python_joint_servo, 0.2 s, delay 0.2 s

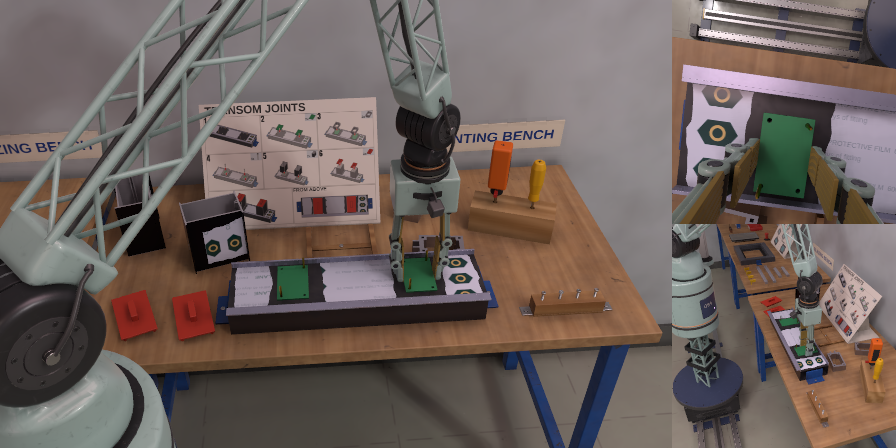R joints 5 51 111 0 19 -47, 749 -60 84, 0 0 -100, -68 73 0, 63. Torso joints 229. Base. Camera -130 -600 993, 60 52 -61, 64 -77 -3
arm.servo_j([0.082, 0.883, 1.936, -0.005, 0.324, -0.828])
arm.gripper.move(0.063)
torso.move(0.229)
base.move(0.000, 0.000, 0.000)

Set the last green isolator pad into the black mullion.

arm.servo_j([0.082, 0.884, 1.936, -0.004, 0.322, -0.828])
arm.gripper.move(0.082)
